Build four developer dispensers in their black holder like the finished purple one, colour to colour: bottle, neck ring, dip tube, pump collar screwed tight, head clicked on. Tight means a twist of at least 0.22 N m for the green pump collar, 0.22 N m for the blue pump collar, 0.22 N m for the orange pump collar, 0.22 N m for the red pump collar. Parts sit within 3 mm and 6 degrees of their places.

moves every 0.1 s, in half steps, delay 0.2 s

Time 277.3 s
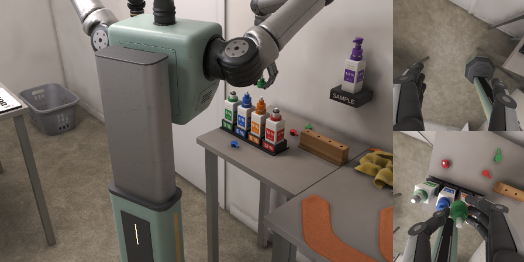C529 R557658635500600499592500462031t500476645i523521646m500525647r477521647e589560570 L435641689500600499585500447126t500576645i523426647m500426647r477426647e382547640

R416522537501430502500i500499500
R423522523502438499500
R442518512502456499500t500505499m500493498r500499500
R467510504503474501500t500506499i500499500
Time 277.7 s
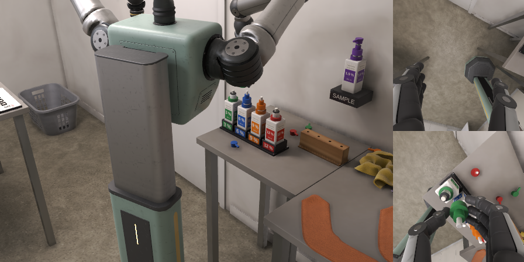C529 R539663646500600499599500514031t500476645i523521646m500525647r477520646e576561585 L434641689500600499585500447126t500576645i523426647m500426647r477426647e382547640

R487504501503488501500m500492498
R497500497501496502500m500493498
Rt500504499m500494498
R499498498t500503499i500501500r500501500
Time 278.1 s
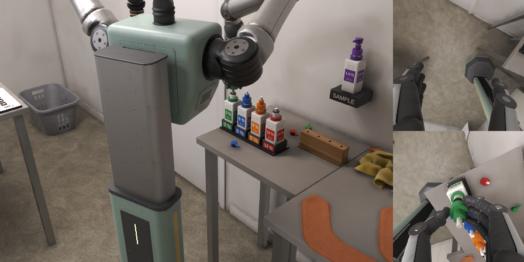C529 R533665648500600500595500532031t500476645i523520646m500525647r477520646e570562590 L435641689500600499585500447126t500576645i523426647m500426647r477426647e382546640

Rt500502499m500495499
hold
Ri500501500
Rt500504499m500494499
